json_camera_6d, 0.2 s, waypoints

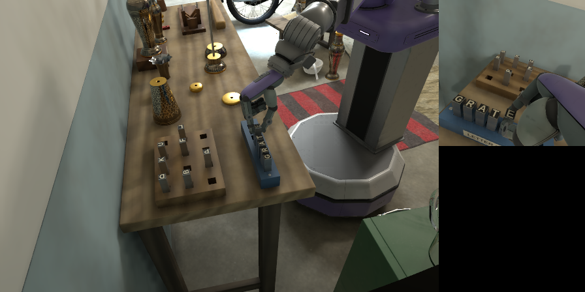R 93 -44 739, 9 94 32, -99 11 -7, 0, tips 15 38 121, 16 63 122, 7 33 70, -8 29 65, -17 31 57. Base. Camera 564, -9 -72 -69
{"arm": {"position": [0.093, -0.044, 0.739], "rotation": [0.098, 0.310, -0.946, -0.991, 0.114, -0.065], "gripper": 0.000, "thumb": [0.015, 0.038, 0.121], "index": [0.016, 0.063, 0.122], "middle": [0.007, 0.033, 0.070], "ring": [-0.008, 0.029, 0.065], "little": [-0.017, 0.031, 0.057]}, "base": [0.000, 0.000, 0.000]}

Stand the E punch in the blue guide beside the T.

{"arm": {"position": [0.094, -0.041, 0.742], "rotation": [0.098, 0.311, -0.945, -0.991, 0.114, -0.065], "gripper": 0.000, "thumb": [0.017, 0.054, 0.114], "index": [0.018, 0.046, 0.118], "middle": [0.007, 0.032, 0.071], "ring": [-0.008, 0.029, 0.064], "little": [-0.016, 0.031, 0.057]}, "base": [0.000, 0.000, 0.000]}
